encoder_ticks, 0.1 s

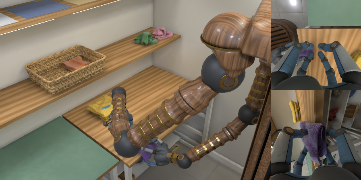R joints -49 -1 -8 59 -87 -51 -21, 546 66 -6, 93 0 -37, -26 71 -66, 70, tips 0 -46 179, 40 0 179, 0 43 179, -49 -1 179. L joints 45 43 -89 86 43 -88 -93, 653 173 139, 0 0 -100, 71 71 0, 28, tips 0 24 179, 24 0 179, 0 -24 179, -24 0 179. Torso joints 580. Base. Camera -210 918 1196, 59 -59 -55, -72 -69 -3
1495,2040,1959,2722,1062,1467,1806,70,0,-46,179,40,0,179,0,43,179,-49,-1,179,2558,2535,1034,3029,2534,1050,988,28,0,24,179,24,0,179,0,-24,179,-24,0,179,580,0,0,2048

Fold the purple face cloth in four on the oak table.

1495,2041,1959,2721,1064,1469,1805,54,0,-46,178,35,0,179,0,38,179,-43,0,179,2558,2535,1034,3029,2534,1049,989,29,0,24,179,23,0,179,0,-24,178,-24,0,179,580,0,0,2048
